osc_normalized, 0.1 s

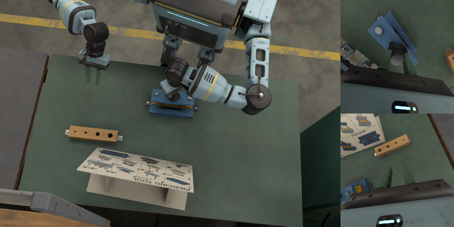R 463 -280 1069, 57 6 -82, 9 -100 -1, 30. L 372 38 1018, 0 0 -100, 79 -61 0, 32. Base. Camera 946 157 2349, -34 -7 -94, -35 94 5

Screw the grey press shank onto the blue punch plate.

[0.000, 0.000, 0.000, 0.000, 0.000, 0.000, 0.46, 0.000, -0.001, -0.011, 0.000, 0.000, 0.000, 1.00, 0.000, 0.000, 0.000]
